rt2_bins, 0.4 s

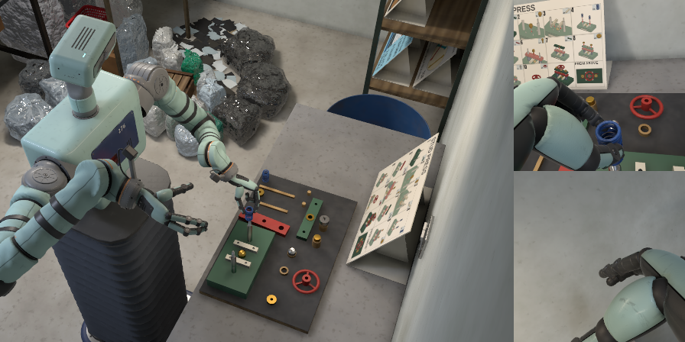R 464 -220 662, 65 71 -28, 71 -69 -9, 81, tips 13 -10 103, 18 89 104, 3 90 105. L 407 133 205, 32 -48 -82, -83 -56 1, 10, tips 14 -24 104, 13 -54 105, 6 -38 53. Base. Camera 892 -830 1608, -29 60 -75, 90 44 1

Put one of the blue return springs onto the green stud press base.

0 128 128 128 128 128 128 0 128 128 128 128 128 128 128 128 128 128 128 113 132 123 128 255 128 128 128 128 128 128 128 128 128 128 128 128
